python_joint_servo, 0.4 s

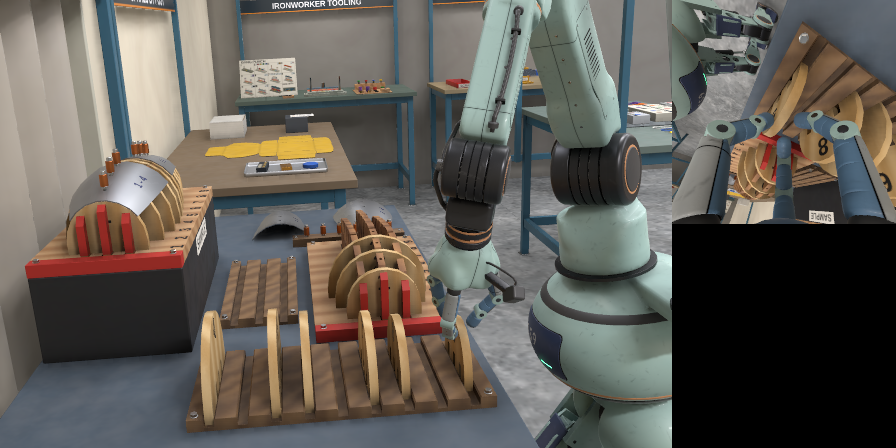R joints -47 16 123 -25 54 66, 259 199 98, 1 -35 -94, 100 -1 1, 28, tips 0 -22 147, 19 11 147, -19 11 147. Torso joints 262. Base. Camera 489 1104 517, -7 -96 -28, -100 9 -5
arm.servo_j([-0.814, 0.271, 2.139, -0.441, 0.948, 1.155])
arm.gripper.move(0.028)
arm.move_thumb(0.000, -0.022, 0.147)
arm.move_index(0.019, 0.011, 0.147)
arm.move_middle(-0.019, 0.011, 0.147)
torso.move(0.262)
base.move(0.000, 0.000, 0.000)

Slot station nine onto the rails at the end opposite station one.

arm.servo_j([-0.806, 0.309, 2.146, -0.444, 0.902, 1.160])
arm.gripper.move(0.018)
arm.move_thumb(0.000, -0.020, 0.146)
arm.move_index(0.014, 0.008, 0.146)
arm.move_middle(-0.018, 0.010, 0.147)
